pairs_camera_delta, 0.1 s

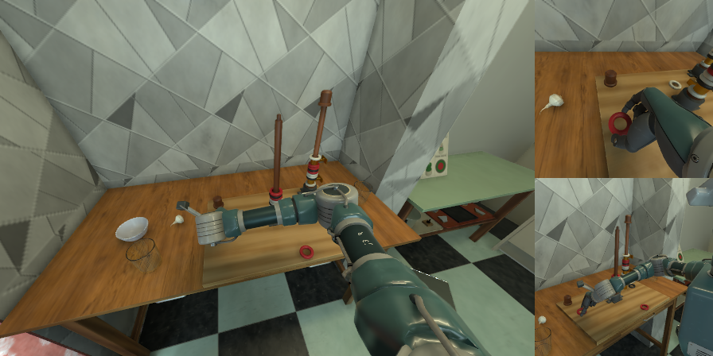R -200 182 661, -42 62 66, 37 -54 75, 30, tips 15 14 124, 16 74 125, 6 45 63, -10 41 57, -22 41 51. Base. Head -25 35. Camera 608, 0 -81 -58

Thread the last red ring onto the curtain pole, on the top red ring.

position x=+19 y=-48 z=-25 rotation rx=-0.3 ry=+0.5 rz=+0.3 grip=-15 thumb thumb_x=+0 thumb_y=+9 thumb_z=-1 index index_x=+0 index_y=-7 index_z=-1 middle middle_x=+0 middle_y=+0 middle_z=+0 ring ring_x=+0 ring_y=+2 ring_z=-1 little little_x=+1 little_y=-1 little_z=+1 | base forward=+0 left=+0 turn_left=+0.0
